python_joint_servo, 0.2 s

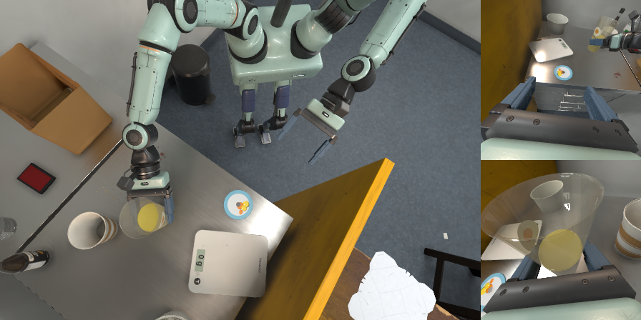R joints 42 26 12 79 68 18 86, 540 -511 94, 87 -6 -50, -11 -99 -8, 76. L joints -38 18 -7 106 34 8 120, 431 -114 187, 55 -64 -54, -76 -65 0, 94. Torso joints 284. Camera 587 -348 750, -25 14 -96, 18 98 9
right.servo_j([0.725, 0.453, 0.203, 1.381, 1.193, 0.321, 1.494])
right.gripper.move(0.076)
left.servo_j([-0.657, 0.308, -0.114, 1.846, 0.595, 0.146, 2.086])
left.gripper.move(0.094)
torso.move(0.284)

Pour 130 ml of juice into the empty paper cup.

right.servo_j([0.618, 0.535, 0.072, 1.223, 1.097, 0.296, 1.716])
right.gripper.move(0.074)
left.servo_j([-0.733, 0.190, -0.208, 1.885, 0.533, 0.221, 2.146])
